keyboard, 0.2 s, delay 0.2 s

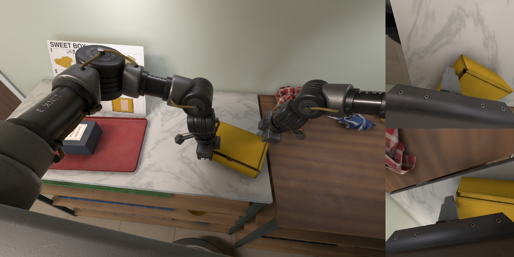R 271 614 433, -11 94 32, -24 29 -93, 0. L 63 614 339, 18 98 1, 18 -4 98, 0. Base. Head 11 53. Camera 669, 0 80 60, 100 0 0

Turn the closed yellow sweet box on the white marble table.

R> a7 s28 k3 q1 j1 L> a4 r1 w28 i2
